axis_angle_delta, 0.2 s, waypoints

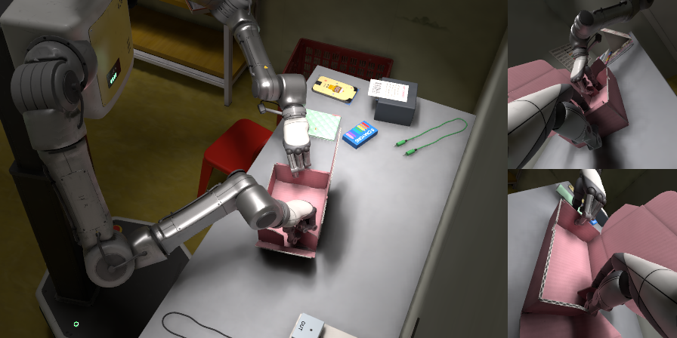R 602 -141 878, 26 -7 -96, 53 84 9, 0, tips 18 43 122, 20 57 123, 7 49 67, -11 46 60. L 562 52 887, 23 -32 -92, -19 91 -36, 0, tips 18 -40 123, 20 -64 123, 7 -49 68, -11 -47 60. Base. Camera 620 -1074 2152, -10 66 -74, 98 19 3

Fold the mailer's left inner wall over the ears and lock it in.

right position: 0.0 -0.1 -0.2; rotation: 0.15 0.36 -0.92 0.1; thumb: -0.1 2.5 -1.3; index: 0.5 -2.2 -1.6; middle: 0.0 0.0 0.0; ring: 0.0 0.0 0.0
left position: -0.1 -0.2 0.0; rotation: -0.99 0.15 0.00 3.6; gripper: 0.0; thumb: 0.3 -2.6 -1.3; index: 0.3 2.1 -1.3; middle: 0.0 0.1 0.0; ring: 0.0 0.0 0.0
base: 0.0 0.0 0.0
